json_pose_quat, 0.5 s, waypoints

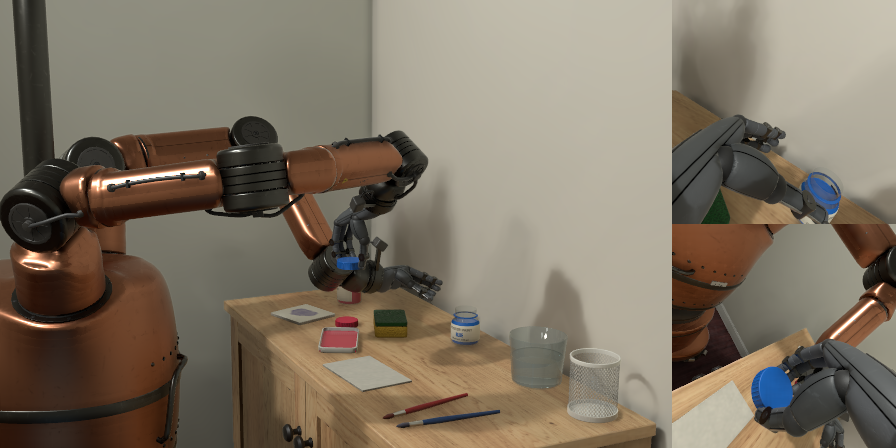R 499 -3 216, 0 1 -100, -59 80 1, 39, tips 12 13 104, 18 66 105, 3 64 106, -10 58 102. L 680 204 101, 87 -30 -39, -33 -94 -3, 81, tips 13 9 104, 18 -87 105, 3 -88 105, -11 -88 102. Camera 352 -1654 618, 7 98 -20, 100 -7 0
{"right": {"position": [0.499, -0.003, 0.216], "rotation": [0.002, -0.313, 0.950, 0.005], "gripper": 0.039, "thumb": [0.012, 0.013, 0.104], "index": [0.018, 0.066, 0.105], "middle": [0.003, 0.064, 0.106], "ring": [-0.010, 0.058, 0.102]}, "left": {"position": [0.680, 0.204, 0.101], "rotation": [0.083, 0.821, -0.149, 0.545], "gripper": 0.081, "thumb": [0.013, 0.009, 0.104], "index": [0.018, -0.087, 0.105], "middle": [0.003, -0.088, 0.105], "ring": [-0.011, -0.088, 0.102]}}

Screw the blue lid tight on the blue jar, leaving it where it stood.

{"right": {"position": [0.498, -0.003, 0.215], "rotation": [0.001, -0.630, 0.776, 0.001], "gripper": 0.025, "thumb": [0.015, 0.036, 0.099], "index": [0.017, 0.051, 0.102], "middle": [0.003, 0.055, 0.103]}, "left": {"position": [0.691, 0.195, 0.082], "rotation": [0.086, 0.818, -0.146, 0.549], "thumb": [0.013, 0.009, 0.105], "ring": [-0.011, -0.089, 0.102]}}
